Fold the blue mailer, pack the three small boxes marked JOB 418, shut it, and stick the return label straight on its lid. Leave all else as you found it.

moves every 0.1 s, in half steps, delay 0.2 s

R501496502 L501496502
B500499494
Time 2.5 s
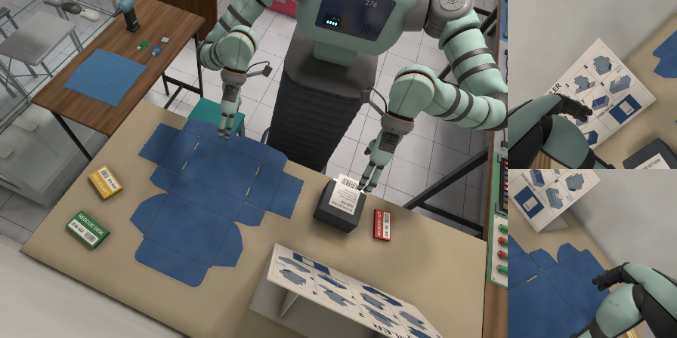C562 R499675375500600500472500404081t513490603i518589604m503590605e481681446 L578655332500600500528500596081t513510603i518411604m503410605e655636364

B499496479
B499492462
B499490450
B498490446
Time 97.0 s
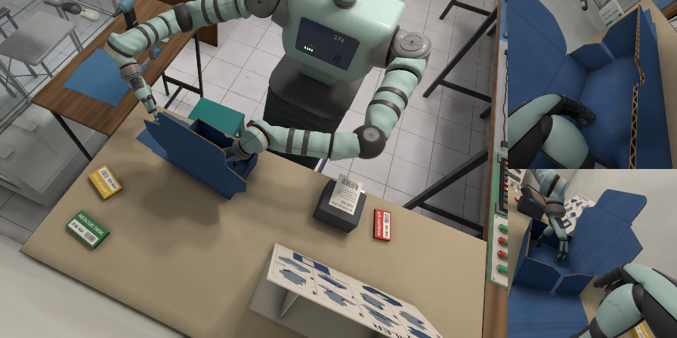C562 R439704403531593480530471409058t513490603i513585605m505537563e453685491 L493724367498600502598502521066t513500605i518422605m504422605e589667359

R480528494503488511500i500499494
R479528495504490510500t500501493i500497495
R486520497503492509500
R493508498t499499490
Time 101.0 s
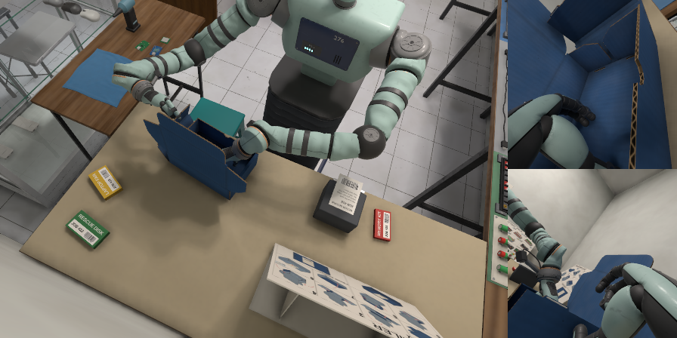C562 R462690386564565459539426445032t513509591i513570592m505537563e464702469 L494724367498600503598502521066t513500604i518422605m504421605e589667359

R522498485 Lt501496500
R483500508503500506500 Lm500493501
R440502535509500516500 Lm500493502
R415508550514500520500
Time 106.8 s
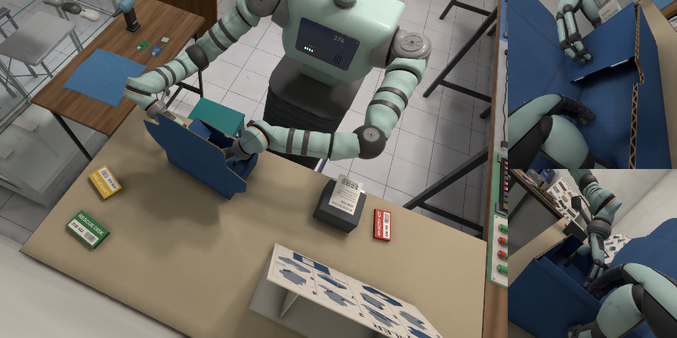C562 R464714383530593481570465438045t513510604i518568605m503568605e466702463 L494724367498600503598502521066t513500605i518422605m504421605e589667359

R504510496519500529500m500498501
R502506496511502517500 Lm500493501
hold
Rt500503500
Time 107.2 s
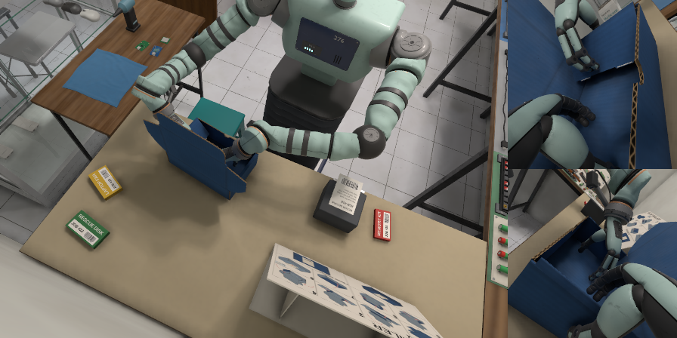C562 R465716383508600495576491435045t512510604i518568605m503567605e464699462 L494724367498600503598502521066t513500604i518422605m504421605e589667359

hold
R499504501503500500500t500501500i500497500m500498499
R496514507506498506500i500492500m500499499 Lt501499500
R491522511507498510500i500488500
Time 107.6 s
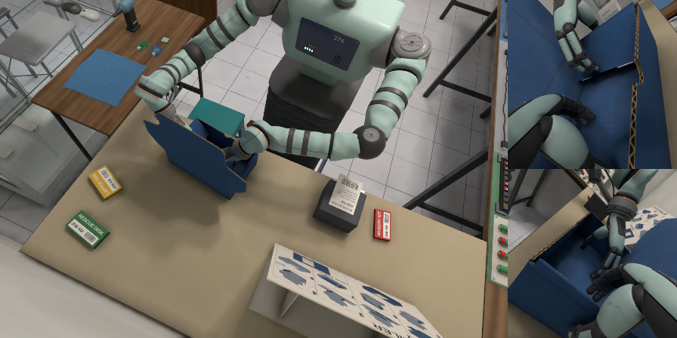C562 R465716383505600496575493435044t513510604i518568605m503567606e464699462 L494724367498600503598502521066t513500604i518422605m503421605e589667359

R487520512501500510500i500488500
R487512512496500507500t501508500i500498500m500498500
R491504508490500504500i500501499
R494502506486500500500t500510499i500497499m500495500 Lt501499501
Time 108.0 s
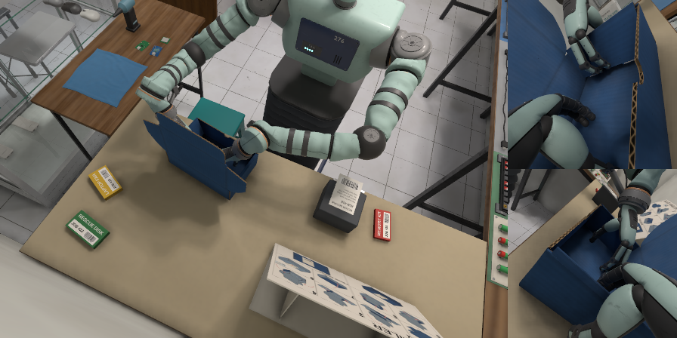C562 R463720385499600498576500435038t513511604i518558606m503566605e464699464 L494724367498600503598502521066t513500604i518422605m504421605e589667359

R496502504484500498500t500508499i500493499m500495500
R496502501483498500500t500507498i500491498m500494499
R496500504480498502500t500507499i500490498m500494499 Lm500494502
R496498504479498501500t500507499i500490498m500493499e524528513
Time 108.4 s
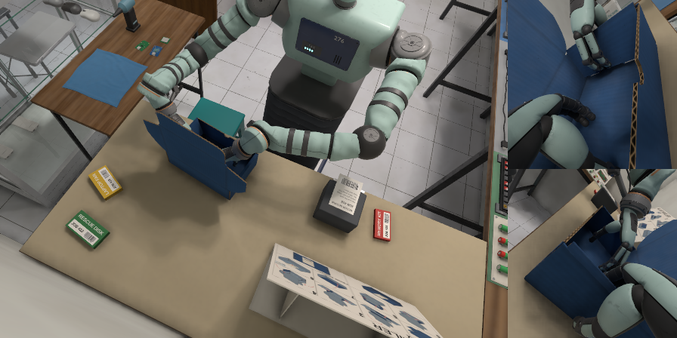C562 R462721386499599487576493436027t513522604i518561605m503563605e466703467 L494724367498600503598502521066t513500605i518422605m504421605e589667359

R496500504479496501500t500506499i499490498m500494499
R496500504477496502500t501507498i499488497m500493498
R496498504476498501500t501508498i499487497m500492498
R496498504476498501500t501509498i500486497
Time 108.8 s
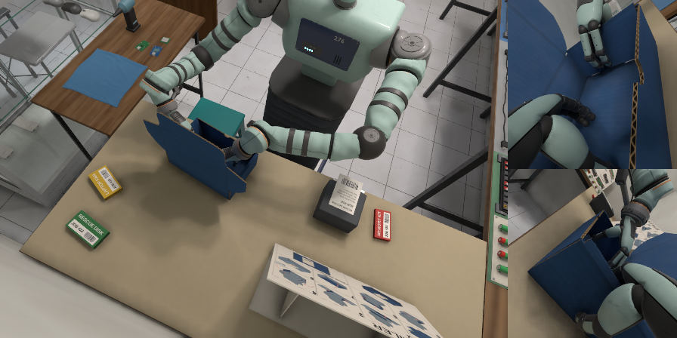C562 R462721386498596472578484439020t513527603i518558605m503560606e470708470 L494724367497600503598502521065t513500605i518422605m504421606e589667359

R497498503476496501500t501510497
R497498503477496502500t501511497i499486496m500493498
R497498503t501514495i499484495m500491497 Lm500493501
R499498501494500500500t501514495i499483495
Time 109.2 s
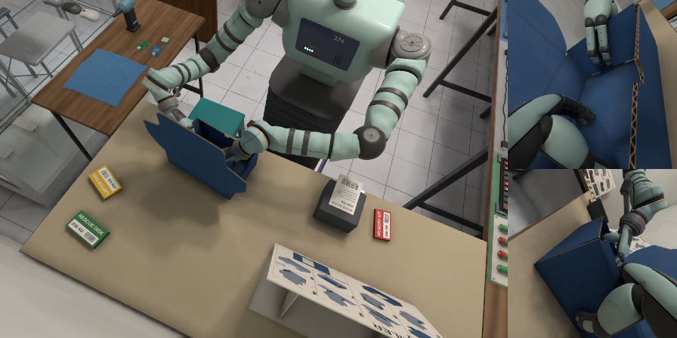C562 R462721386497589455579475445017t514528603i518557606m503558605e476713473 L493724367497600503598502521066t513500605i518422605m503421606e589667359

R497498500t501515494i499483494
Rt501516494i499483494m501491497
hold
Rt501517493i499482493 Lm500493500
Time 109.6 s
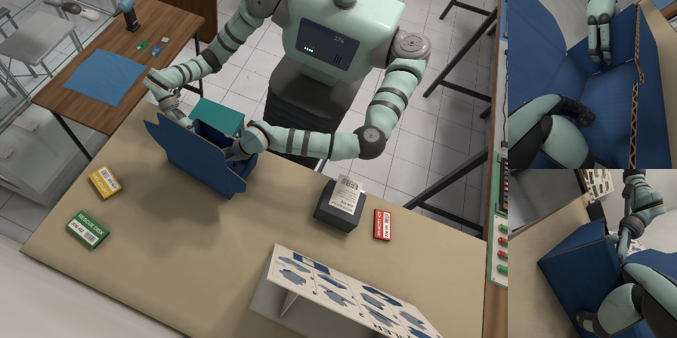C562 R462721386497587452580473446014t514529603i518555606m503557605e478715474 L493724367497600503598502521066t513500605i518422605m503421606e589667359

Rt501518492m500491496
Rt502519492i498482493
Rt502520492i498481493m500491496
Rt501518493i499482493 Lt500500499
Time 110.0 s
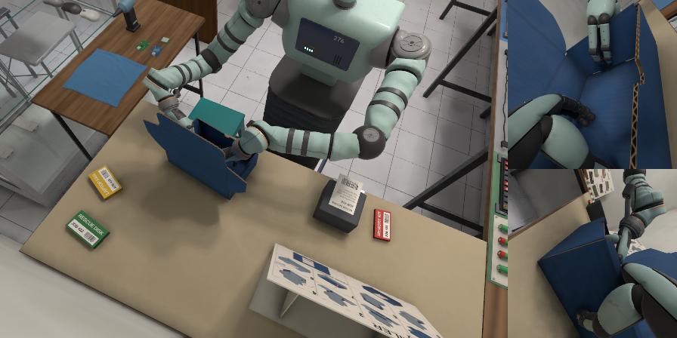C562 R461721386497587452580473446013t514530602i519554606m504556605e478715474 L493724367498600503598501521066t513500605i518422605m503421605e589667359

Rt502521491i499480492m500490496
R500500500t502520491i499481492
R500502500t502518492i499483493m500492496
Lt501499501m501494502
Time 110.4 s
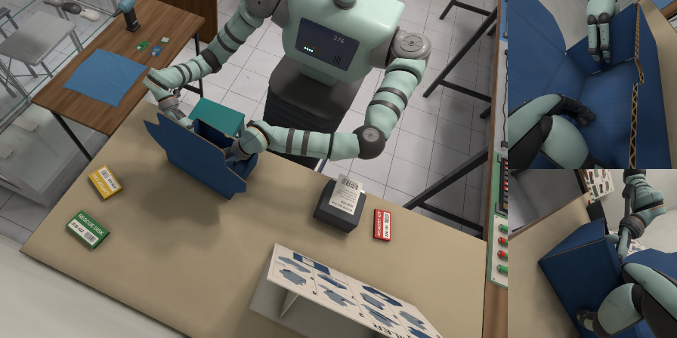C562 R462721386497587452580473446012t513530602i517553605m503555605e478715474 L493724367498600503598501521066t513500604i518422605m503421604e589667359

L503520500
Rm501492497
Rt502518493
Rt498500503i502491500m500490501
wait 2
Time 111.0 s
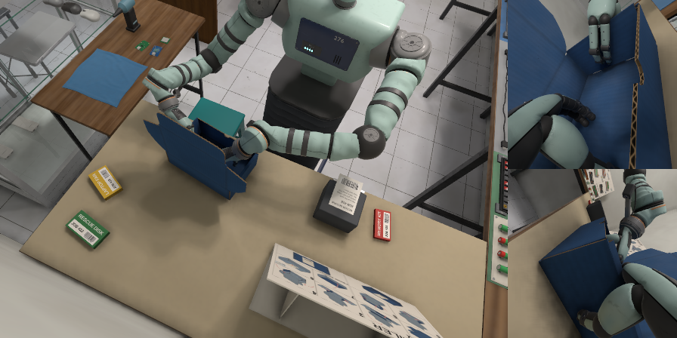C562 R462721386497588452580473446011t513530602i516553605m504555605e478715474 L493724367498600503598502521066t513500604i518422605m503421605e589667359

Rt500504500m500493498
Rt501506500
Rt501507499
Lt500501500
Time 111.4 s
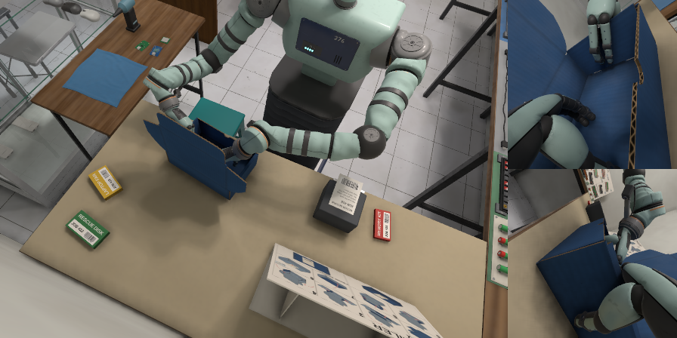C562 R462720386497587451580472446013t511526606i519551607m503552608e478715474 L494724367498600503598502521065t513499605i518422605m504421605e589667359

hold
hold
Lm500495501
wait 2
R496512498
R496518498 Lt500501500
R497522500
